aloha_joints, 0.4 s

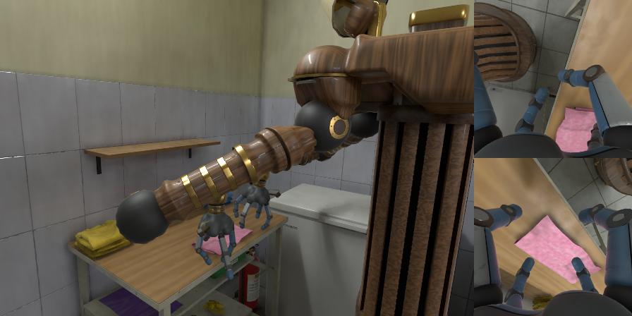R joints 58 69 -111 129 50 -83 -18, 524 -161 75, 19 5 -98, -9 100 4, 132, tips 0 -81 179, 71 0 179, 0 71 179, -71 0 179. L joints 57 67 -112 128 59 -90 -46, 458 169 51, -3 2 -100, 55 84 0, 32, tips 0 26 179, 146 0 157, 0 -26 178, -146 0 158. Torso joints 382. Base. Camera -132 897 592, 56 -81 -17, -82 -58 3
[0.989, 1.164, -1.961, 2.240, 1.038, -1.565, -0.810, 0.17, 0.000, 0.026, 0.179, 0.146, 0.000, 0.157, 0.000, -0.026, 0.178, -0.146, 0.000, 0.158, 1.006, 1.198, -1.931, 2.260, 0.881, -1.452, -0.312, 0.68, 0.000, -0.081, 0.179, 0.071, 0.000, 0.179, 0.000, 0.071, 0.179, -0.071, 0.000, 0.179, 0.382, 0.000, 0.000, 0.000]

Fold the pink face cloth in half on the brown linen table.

[0.963, 1.136, -1.932, 2.233, 1.017, -1.585, -0.710, 0.17, 0.000, 0.027, 0.179, 0.146, 0.000, 0.157, 0.000, -0.026, 0.178, -0.146, 0.000, 0.157, 1.050, 1.211, -1.951, 2.284, 0.857, -1.399, -0.369, 0.51, 0.000, -0.064, 0.179, 0.052, 0.000, 0.179, 0.000, 0.052, 0.179, -0.052, 0.000, 0.179, 0.382, 0.000, 0.000, 0.000]
